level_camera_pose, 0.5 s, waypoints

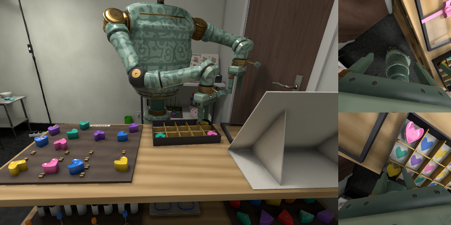R 162 312 728, 1 100 0, -69 1 -73, 41. L 351 218 906, -1 100 0, -66 -1 -75, 110. Base. Camera 366, 1 37 93, 100 -2 0
R540578432501600500431501427041 L588554476499600500434499425110 B500500500

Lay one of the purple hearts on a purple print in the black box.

R518571426500600500418500442051
